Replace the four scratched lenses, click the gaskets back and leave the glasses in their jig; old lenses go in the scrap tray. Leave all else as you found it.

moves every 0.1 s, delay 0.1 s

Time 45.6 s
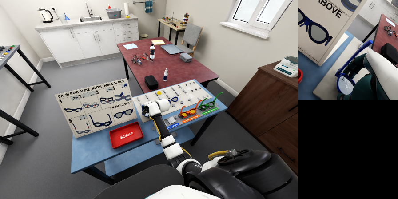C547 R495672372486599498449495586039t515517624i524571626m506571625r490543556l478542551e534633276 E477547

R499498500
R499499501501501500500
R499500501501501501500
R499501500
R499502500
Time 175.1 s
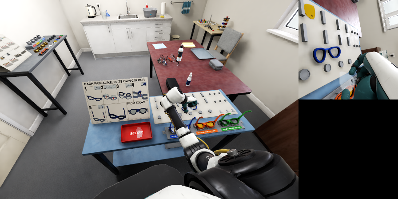C547 R568653366539588473563496577020t516522607i517570608m507545564r490542557l478541552e551629284 E477547

R478496464499482498500
R480497465499482498500
R483501469499482498500
R488507474499482497500
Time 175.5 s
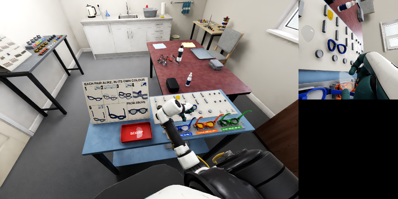C547 R560652352548586483542495591020t516522607i517570608m507545564r490542557l478541552e548635266 E477547

R495515482499482497500
R500523488499482497500
R505528494499483498500
R507530497499484498500
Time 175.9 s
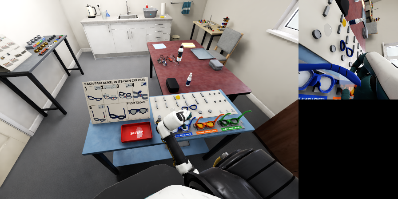C547 R557658345555584495517495598020t516522607i517570608m507545564r490542557l478541552e550636250 E477547

R507525499500487498500
R504517499500491499500
R501508500
R500503500
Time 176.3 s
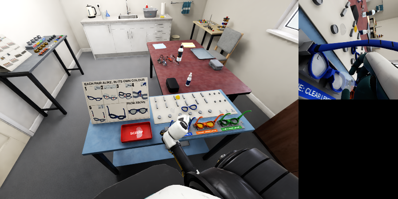C547 R560668345557582504500495600020t516522607i517570608m507545564r490542557l478541552e558634243 E477547

hold
hold
hold
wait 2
R498498502
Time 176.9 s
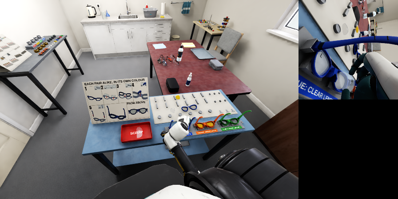C547 R561669344557582505498495600020t516522607i517570608m507545564r490542557l478541552e559634243 E477547

hold
hold
hold
R500503500500499500500
R501506500499498500500
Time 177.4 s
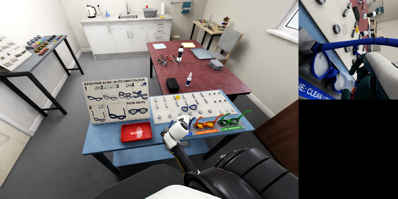C547 R560669345557582505498495600020t516522607i517570608m507545564r490542557l478541552e559634243 E477547

R502507500499498500500
R501505500500498500500
R500503500
hold
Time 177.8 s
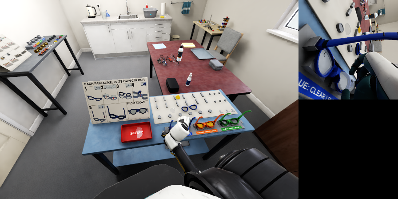C547 R561672345556582506495496600020t516522607i517570608m507545564r490542557l478541552e560633243 E477547

hold
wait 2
R499500500499500500500
R499501500
R500502501
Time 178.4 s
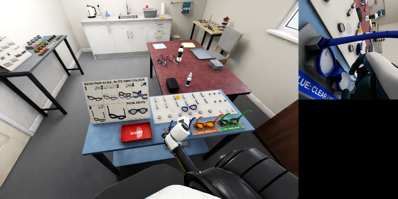C547 R561673345556583506495496600020t516522607i517570608m507545564r490542557l478541552e561633243 E477547

R500503501t500502499
hold
R499499500
hold
R499499500
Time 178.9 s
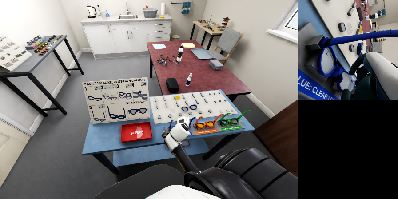C547 R562673345556583506495496600020t517522607i517570608m507545564r490542557l478541552e561633243 E477547

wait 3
Ri500497499
Rt500501500i500499500
R498499500t500499500i500501500
Rt500496500i500504500
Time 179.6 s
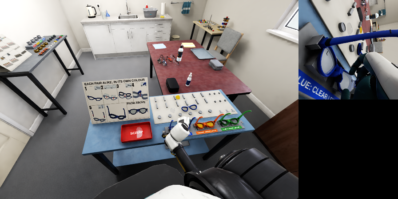C547 R561673345556583506495497600020t517522607i517570608m507545564r490542557l478541552e561633243 E477547

Rt498495500i500505500
Rt500496500
Ri500503500m500500501
Rt501500500m500499505r500500502l500500502
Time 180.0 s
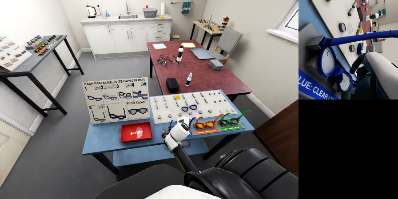C547 R561673345556583506495497600026t516518607i517574608m507545564r490542557l478541552e561633243 E477547

Rt500501500m500499507r500497504l500500503
R497498499500501500500m500499507r500498506l500500504
R496497499t500508500i500492500m500500506r500499507l501498506
Rt501512500i501488500r500500505
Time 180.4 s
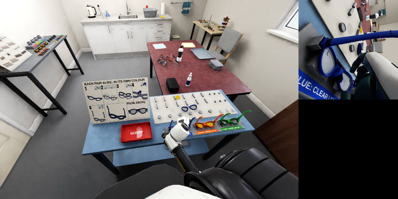C547 R561673345556583505495497600027t517518607i517576608m507544571r490540561l478541555e560633243 E477547

R498498500i501488500
Ri501490500
hold
Rt500504500
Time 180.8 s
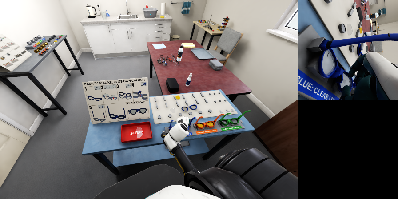C547 R560673345556583505496497600009t517529607i518563608m507544574r490540566l479539560e559634243 E477547

Rt500502499i500498499
Rt500499498i501496498m500500499r500500499l500500499
Rt500501500i500499500m499500500r500501500l501500500
Rt500501500i500499500l501500500
